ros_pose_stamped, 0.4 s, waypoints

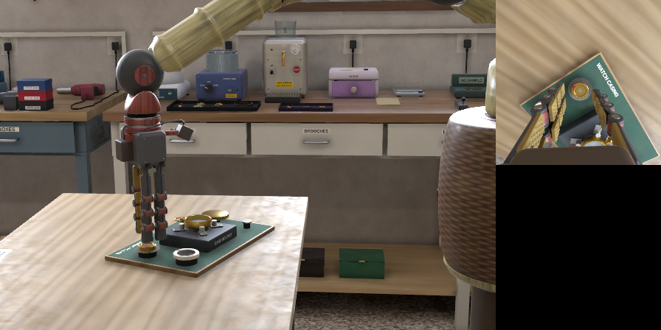R 604 577 67, 0 0 -100, 84 -54 0, 44. Camera -165 1702 492, 44 -87 -23, -90 -44 -2
pose: {position: {x: 0.6045, y: 0.5769, z: 0.0668}, orientation: {x: 0.879, y: 0.478, z: 0.000, w: 0.002}}
gripper: {position: 0.0442}

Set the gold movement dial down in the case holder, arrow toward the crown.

pose: {position: {x: 0.6084, y: 0.5758, z: 0.0462}, orientation: {x: 0.878, y: 0.479, z: 0.001, w: 0.001}}
